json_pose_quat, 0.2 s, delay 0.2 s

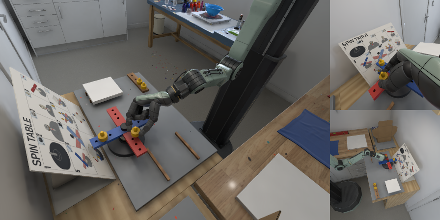R 761 57 146, 68 38 -63, 49 -87 1, 14, tips 19 32 148, 20 77 150, 9 54 76, -13 52 68. Base. Camera 933 363 606, -49 -50 -71, -79 61 11
{"arm": {"position": [0.761, 0.057, 0.146], "rotation": [0.106, -0.873, -0.229, -0.417], "gripper": 0.014, "thumb": [0.019, 0.032, 0.148], "index": [0.020, 0.077, 0.150], "middle": [0.009, 0.054, 0.076], "ring": [-0.013, 0.052, 0.068]}, "base": [0.000, 0.000, 0.000]}

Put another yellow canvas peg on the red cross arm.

{"arm": {"position": [0.774, 0.082, 0.140], "rotation": [0.108, -0.873, -0.223, -0.419], "gripper": 0.000, "thumb": [0.021, 0.047, 0.145], "index": [0.022, 0.063, 0.146]}}
